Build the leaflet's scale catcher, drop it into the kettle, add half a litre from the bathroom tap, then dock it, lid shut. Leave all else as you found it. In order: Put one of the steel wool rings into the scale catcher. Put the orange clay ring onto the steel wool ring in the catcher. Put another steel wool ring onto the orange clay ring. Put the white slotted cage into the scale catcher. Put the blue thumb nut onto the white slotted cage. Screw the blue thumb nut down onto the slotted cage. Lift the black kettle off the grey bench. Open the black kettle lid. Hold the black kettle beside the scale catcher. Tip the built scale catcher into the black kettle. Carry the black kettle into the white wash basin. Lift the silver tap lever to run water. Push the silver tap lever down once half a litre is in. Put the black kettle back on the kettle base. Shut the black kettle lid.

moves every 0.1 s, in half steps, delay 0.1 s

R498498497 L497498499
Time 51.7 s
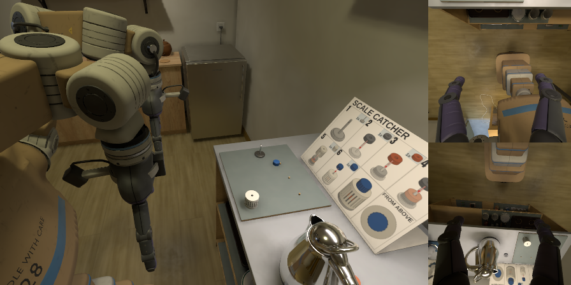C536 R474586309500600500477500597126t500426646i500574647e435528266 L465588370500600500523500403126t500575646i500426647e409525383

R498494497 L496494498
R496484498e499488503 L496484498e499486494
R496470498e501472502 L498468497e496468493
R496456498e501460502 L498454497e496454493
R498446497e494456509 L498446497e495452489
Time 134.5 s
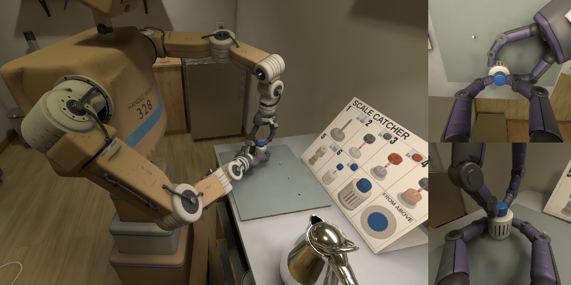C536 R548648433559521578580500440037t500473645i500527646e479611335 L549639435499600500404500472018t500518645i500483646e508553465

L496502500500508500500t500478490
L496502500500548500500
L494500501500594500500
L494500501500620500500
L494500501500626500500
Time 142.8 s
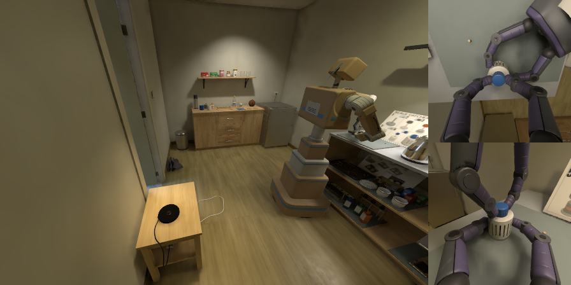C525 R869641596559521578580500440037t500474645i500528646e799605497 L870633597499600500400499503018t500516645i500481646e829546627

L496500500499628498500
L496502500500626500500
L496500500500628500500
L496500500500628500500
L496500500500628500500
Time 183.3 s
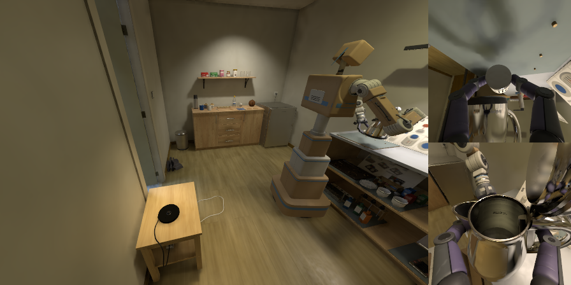C525 R853590536545542579587500451108t500439647i500563647e776572454 L865628571498574433600500497037t500526645i500473646e823549644

R497450502e505456504 L497450502e501452490
R497452502e505458504 L496454505e501456490
R497452502e505458504 L496452505e502456492
R498454501e503458505 L495456503e500456488
R497470502e500468507 L495472503e499466482
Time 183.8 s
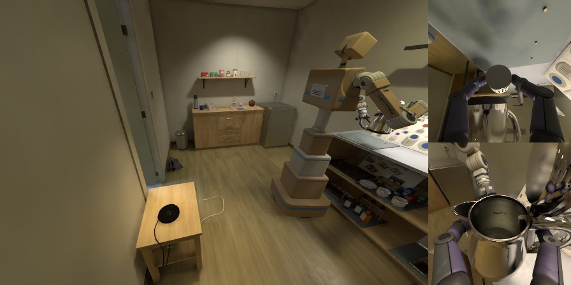C525 R854579536545542579587500451108t500439647i500563647e776561455 L865617571498574433600500497037t500526645i500473646e823538643

hold
hold
hold
R498492501 L497492502
hold
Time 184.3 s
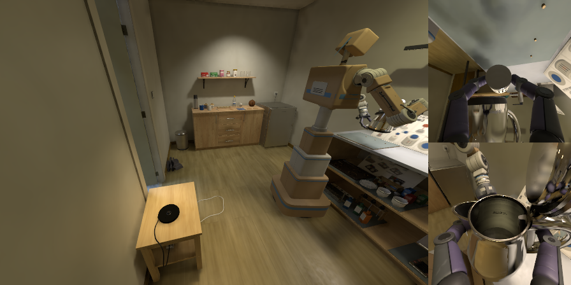C525 R854577536545542579587500451108t500439647i500563647e775559455 L865616571498574433600500497037t500526645i500473646e823536642

hold
hold
L492464507500504493500
L490432511501510483500
L489414513503520470500
L488418512506530459500
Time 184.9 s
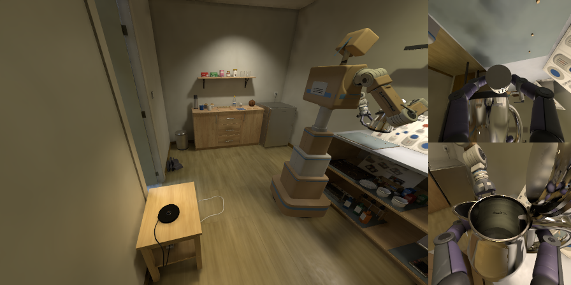C525 R854577536545542579587500451108t500439647i500563647e775559455 L865608572501575434599492492037t500526645i500473646e823531653

L490418511506534452500
L490418511508536451500
L490416511510536452500
L487418510513536452500
L490418511515536451500
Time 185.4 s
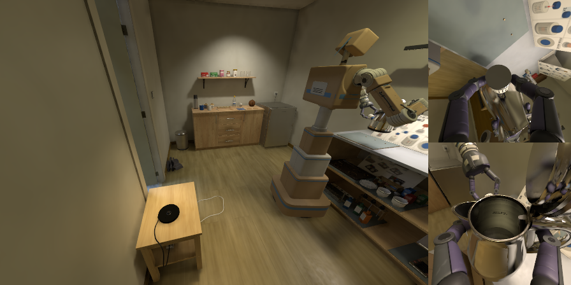C525 R854577536545542579587500451108t500439647i500563647e775559455 L863588574514577438581455463037t500526645i500473646e824519664

R497494502 L490416511515536451500
R496494509 L490418511517534455500
R499494517 L490420511520534455500
R499494526 L489418509521536454500
R501494532 L489420509522536456500
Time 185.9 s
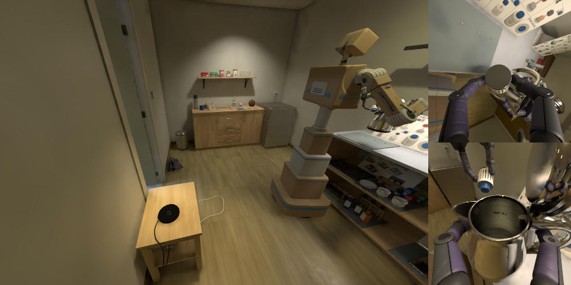C525 R854577538545542579587500451108t500439647i500563647e777560457 L862567577529577443540437434037t500526645i500473646e823503668

R499494538 L487424498524534458500
R499494538 L484428489525534457500
R499494533 L480438475526534458500e502438461
R498494532 L478448464529534459500e503436447
R498494520499502498500 L475464452532534460500
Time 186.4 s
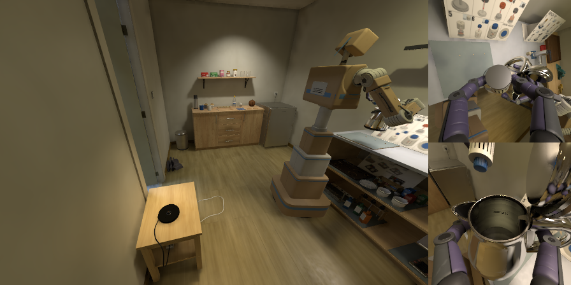C525 R855577547545542579587500451108t500439647i500563647e780563463 L859550574541575449493447416037t500526645i500473646e823487661

R497496511 L475480443532532460500
L474492438533532461500
L474496438534532460500
L476500442536532462500
L479506445533528466500
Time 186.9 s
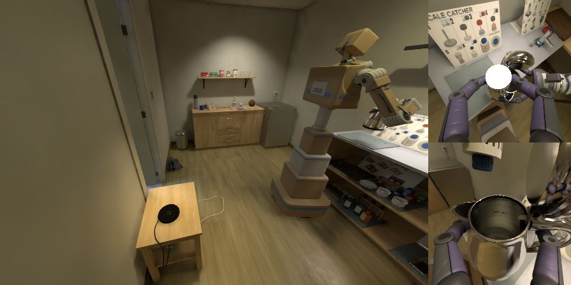C525 R855578549545542578587500450108t500439647i500563647e780563464 L854547559554573457455482413037t500526645i500473646e823478637

L481510449523518479500
L487514459
R498494504 L491524477
L494536494499500498500
L495542503
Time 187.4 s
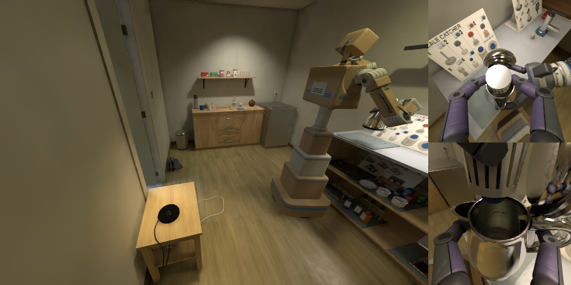C525 R855577549545542578587500450108t500439647i500563647e780563464 L851552549558571461444500417037t500526645i500473646e822480623

L496542505
L496538505
L495534503
L495522503
L496510505
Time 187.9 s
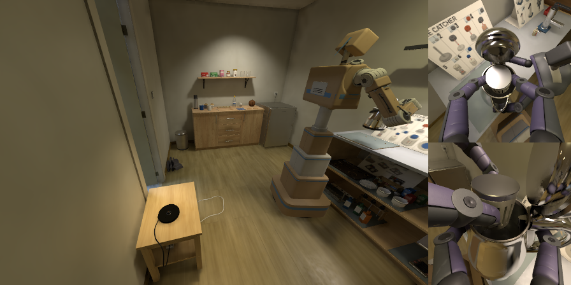C525 R855577549545542578587500450108t500439647i500563647e780563464 L851563549559571461444500417037t500526645i500473646e824487622

hold
L498498504
hold
hold
Lt500482494i500527490
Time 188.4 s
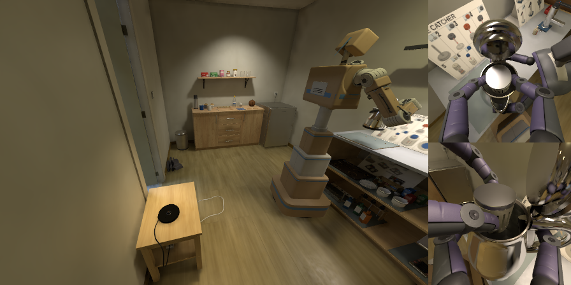C525 R855577549545542578587500450108t500439647i500563647e780563464 L851564549559571461444500417037t500526645i500473646e824487622

Lt500494499i500510498
Lt500501500i500499500
Lt500503500i500497500
Lt500505500i500495500
Lt500517500i500484500
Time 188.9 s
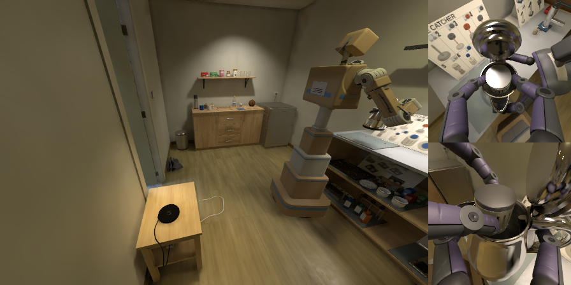C525 R855577549545542578587500450108t500439647i500563647e780563464 L851564549559571461444500417043t500529646i500470647e824487622

Lt500528500i500473500
Lt500535500i500466500
Lt500529500i500472500
Li500481499
Lt500511498
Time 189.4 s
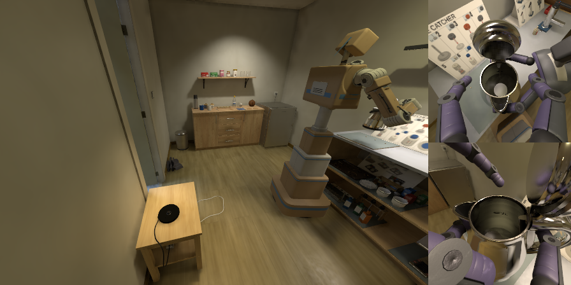C525 R855578549545542578587500450107t500439647i500563648e780563464 L851564550559571461444500417117t500565648i500431647e824487622

Lt500511496
R498494504498500501500 Lt500512495
Lt500513495
Lt500513495
hold
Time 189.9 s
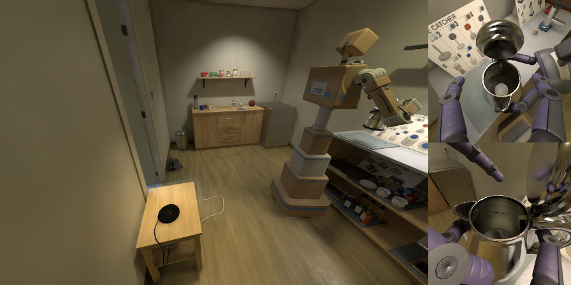C525 R855578549545542579587500450107t500439647i500563648e780563464 L851564550559571461444500417126t500570647i500426647e824487622

hold
Lt500510496
hold
hold
L490492499
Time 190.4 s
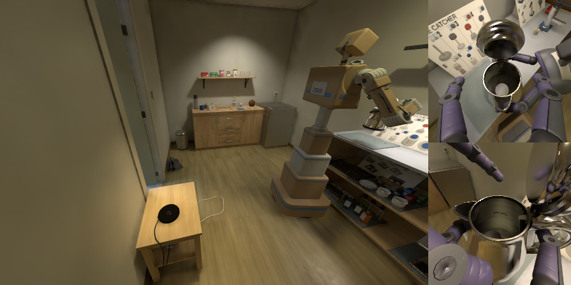C525 R854578549545542579587500450107t500439647i500563648e780563464 L851564550559571461445500417126t500570647i500426647e824487622

L473470509t500509497
L456444524
L447430539
L455432553t500499501
L476452576495494503500t500496502
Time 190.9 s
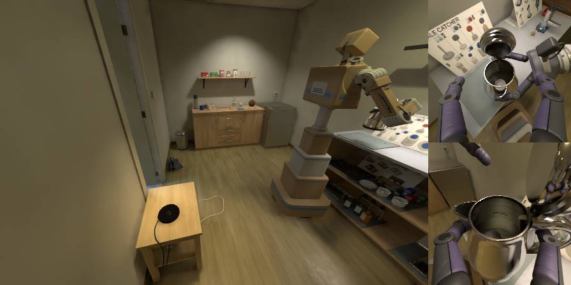C525 R855578549545542579587500450107t500439647i500563648e780563464 L844553555559570460444500417126t500579644i500426647e821476626

L498476597490488506500e503482598
R498496497499504498500 L512492612485482509500e505502621
R494500487499510498500 L515496617481480511500e499516638
R486508462501522497500 L514498613479480512500
R483516438502534496500 L514498613478478511500
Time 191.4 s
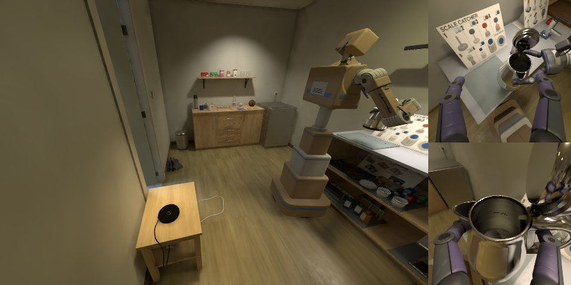C525 R854578547549542576584500446107t500439647i500563648e775565462 L845549580559569459455486412126t500575646i500426647e821477657

R478524422502542496500 L512498609478478511500
R478528413502548496500 L513498611478478511500
R478528413502550496500 L516498612477480509500
R479528412502552496500 L517500613476480510500
R479526412501552495500 L517500613476480510500
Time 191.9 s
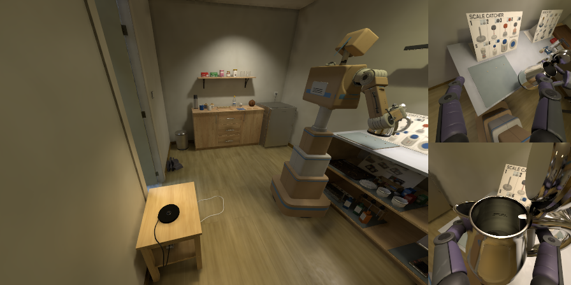C525 R850586526575539553558499418107t500439647i500563648e746569462 L850549608561566456474465410126t500575646i500426647e802493695

R478526410501552495500 L513504614476480510500
R476526407501552495500 L499516610473482509500
R475524405501550495500 L481530600473482509500
R473524402501548495500 L457548580472482508500
R473522402500546496500 L438562552473484509500
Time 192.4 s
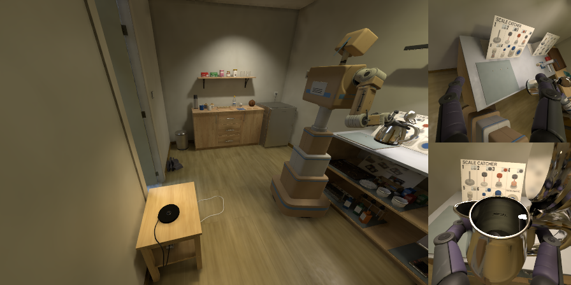C525 R845593501592534517518500402107t500439647i500563647e724569476 L850554635562562452493443418126t500575646i500426647e768506712

R472520400499544494500 L425570522473484509500
R471518398497544495500 L418574500470484509500e418514500
R471516398497542495500e482502539 L417572490470486509500
R471514398499542494500 L415572486468486510500
R468514398499544494500 L417572487468486510500
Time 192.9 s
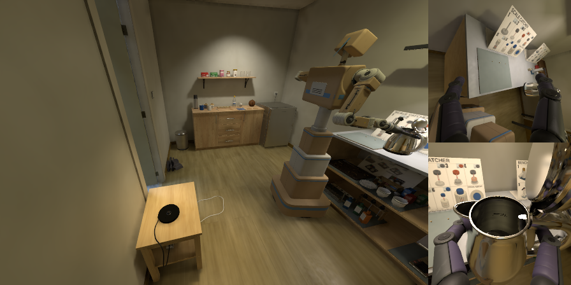C525 R838599475593530481481498402107t500439647i500563647e717569486 L830572638564554446508425435126t500575646i500426647e750509713

R466516401498544497500 L422578484470486509500e550520502
R463512403498544497500 L433578482470488509500e582542497
R459512405499544494500 L442578477468488510500e583574487
R449510412499544494500 L453576472467488508500e564598478
R440506417497544495500 L457576468467490508500e540608469
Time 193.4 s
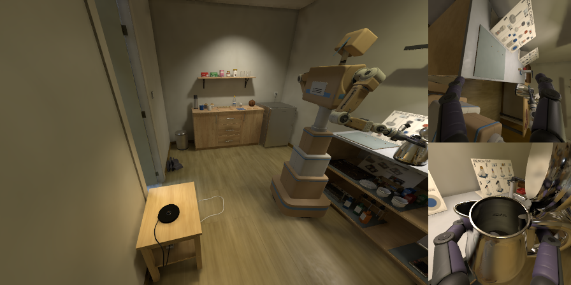C525 R828603449581526447446499416107t500439647i500563647e718571496 L813592634565545439522412459126t500575646i500426647e765522711

R430504419496546498500 L459576464475492506500e516606465
R425502426496544498500 L462576464486494504500e502596461
R416500434496544498500 L464580463
R412498443495542499500 L468572466498498501500
R406496449495542499500 L479546477
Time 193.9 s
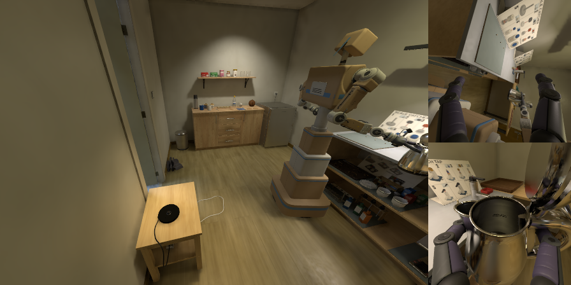C525 R809605429556522420418499443107t500439647i500563647e721573505 L804612624567537435527407475126t500575646i500426647e767546700

R403494456495540499500
R402492461496538498500
R400492462495538499500
R397490462495538499500 L498498501
R400492462495538499500e507502508
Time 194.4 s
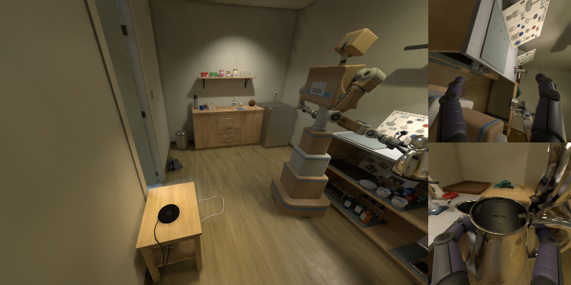C525 R783604418526518405404499473107t500439647i500563647e722572511 L802616623567537436527407475126t500575646i500426647e767549699

R403490463496538498500
R411492465496534498500
R424494471497530499500
R444494480497522499500
R465494488498514501500
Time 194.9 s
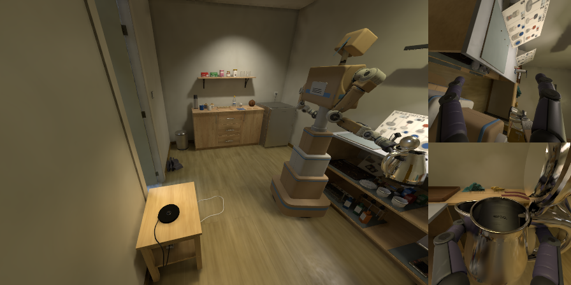C525 R760603409498514401400500502107t500439647i500563647e724573511 L802616623567537436527407475126t500575646i500426647e767548699

R482494494
R495494499500502500500
hold
hold
hold
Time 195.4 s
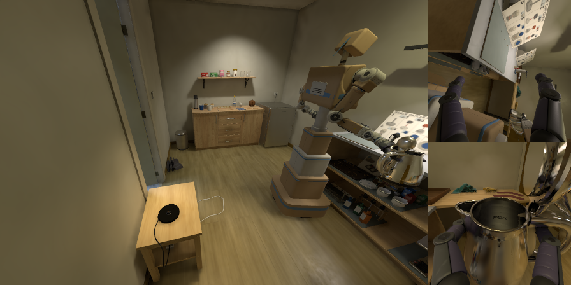C525 R756603408494514401400500506107t500439647i500563647e724573511 L802616623567537436527407475126t500575646i500426647e767548699

R500496500501500502500
R502496499 L502500499
R503496498
R502496499
hold
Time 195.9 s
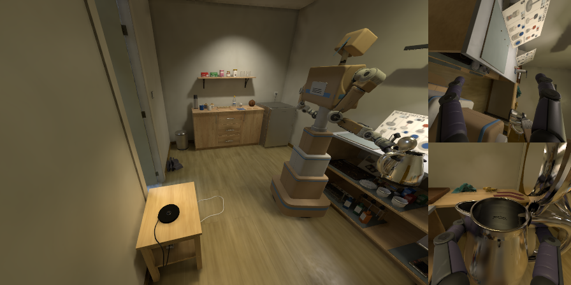C525 R757603407494514401400500506107t500439647i500563647e725574511 L802617622567537436527407475126t500575646i500426647e767549699

hold
B499500498
B495499493
B488497486
B481495477
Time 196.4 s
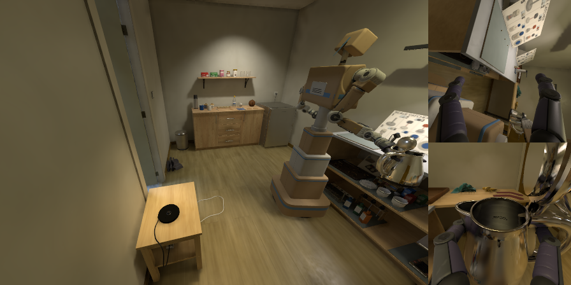C525 R754603407492514401400499508107t500439647i500563647e721574511 L802617622566537435527407474126t500575646i500426647e767549698

L495496499 B475494468
B469492461
B462491453
B457490447
B452490440
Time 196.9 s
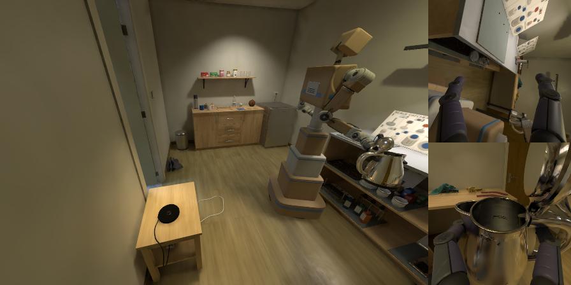C525 R717603405479514403402500521107t500439647i500563647e696574513 L793617611557537427523407471126t500575646i500426647e769549691

B447489434
B442488428
B439487424
B435487420
B432487416
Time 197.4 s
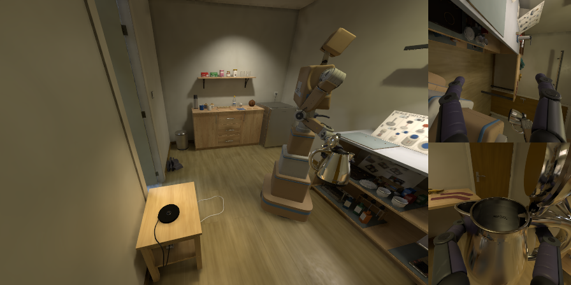C525 R648603415456514411410500544107t500439647i500563647e653574525 L772617596537537415515407466126t500575646i500426647e769549679

B431487415
B429487412
B429487412
B428486410
B430486413
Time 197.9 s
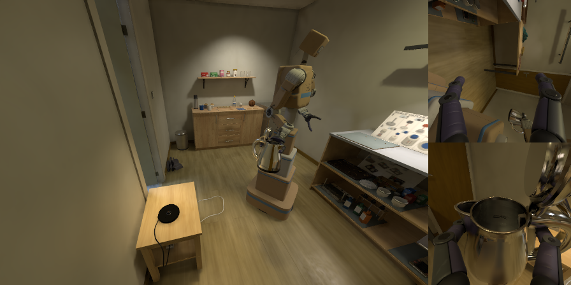C525 R568603450431514429428500570107t500439647i500563647e607574554 L743617584510537408504407463126t500575646i500426647e765549664

B430486414
B430487414
B434487418
B438488423
B441488427
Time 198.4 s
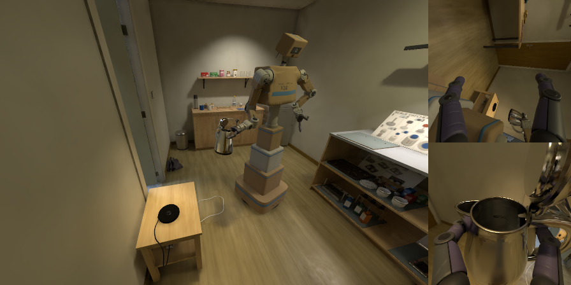C525 R505603506413514452452500588107t500439647i500563647e573574593 L711616583482537409493407463126t500575646i500426647e757549653

B444489431
B449489436
B454490443
B460491450
B465492457
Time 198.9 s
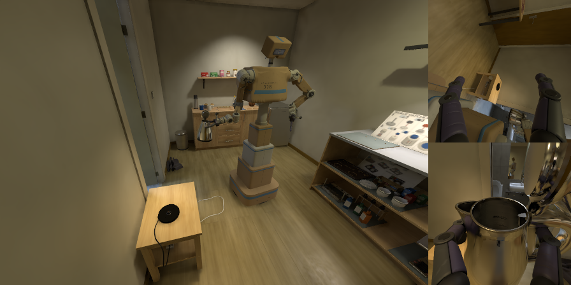C525 R471603560405514473473500596107t500439647i500563647e557574627 L689616588461537416485407466126t500575646i500426647e749549646

B472494465
B478495472
B485496480
B492498489
hold
